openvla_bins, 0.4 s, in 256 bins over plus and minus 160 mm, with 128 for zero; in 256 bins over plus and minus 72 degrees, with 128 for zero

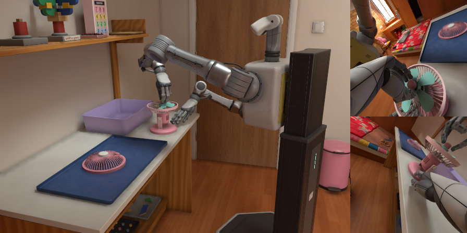R 81 42 1837, -2 96 27, -74 17 -65, 40, tips 30 105 101, 29 155 104, 5 166 110, -19 157 105. L -69 -93 1680, 2 95 30, -42 -27 87, 30, tips 15 -27 134, 26 -74 135, 7 -74 135, -11 -44 71. Base. Camera 594, -3 -95 -30

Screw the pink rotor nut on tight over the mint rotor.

128 128 128 128 128 128 60 128 128 128 128 128 128 128 129 127 128 128 128 128 128 128 125 46 102 74 128 128 128 128 128 128 128 128 128 128 128 128 128 128 128
